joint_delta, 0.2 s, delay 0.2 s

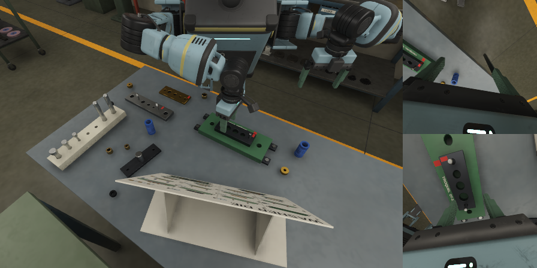R joints 140 11 -107 90 -69 77 14, 493 0 97, 0 0 -100, 87 -50 0, 61. L joints 137 67 -81 124 -70 107 -120, 386 309 192, 1 0 -100, 0 100 0, 110. Torso joints 377. Base. Camera 974 -64 650, -61 -4 -79, -5 100 -2

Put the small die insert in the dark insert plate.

R515639472568486507426500 B500500500
